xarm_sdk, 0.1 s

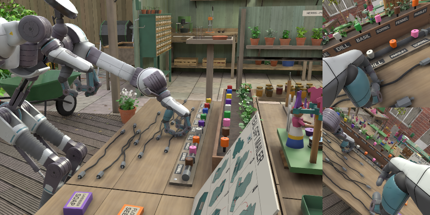R 549 -573 237, 0 0 -100, 99 16 0, 9, tips 24 38 133, 26 80 135, 8 54 93. L 819 -270 2, -1 -22 -98, -100 5 0, 0, tips 24 -41 132, 27 -69 135, 8 -55 83. Base. Camera 1034 -1515 499, -21 94 -28, 98 22 -1
right.set_servo_cartesian([549.0, -573.0, 237.4, -179.9, 0.0, 99.5])
right.set_gripper_position(63)
right.move_thumb(24.4, 37.7, 133.0)
right.move_index(26.5, 79.5, 135.2)
right.move_middle(8.4, 54.3, 92.7)
left.set_servo_cartesian([818.9, -269.7, 1.6, 179.9, -12.6, -93.0])
left.set_gripper_position(2)
left.move_thumb(24.4, -41.0, 132.3)
left.move_index(27.4, -68.8, 135.2)
left.move_middle(8.4, -54.5, 83.4)
base.move(0.0, 0.0, 0.0)

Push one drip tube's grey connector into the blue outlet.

right.set_servo_cartesian([549.6, -573.3, 237.0, -179.9, 0.0, 99.5])
right.move_thumb(24.5, 37.5, 133.0)
right.move_index(26.6, 79.7, 135.0)
right.move_middle(8.4, 54.4, 92.8)
left.set_servo_cartesian([820.1, -270.5, 2.1, 180.0, -12.6, -93.0])
left.set_gripper_position(0)
left.move_thumb(28.3, -70.6, 116.4)
left.move_index(33.3, -42.8, 116.2)
left.move_middle(8.4, -55.5, 80.9)
base.move(0.1, -0.2, 0.0)
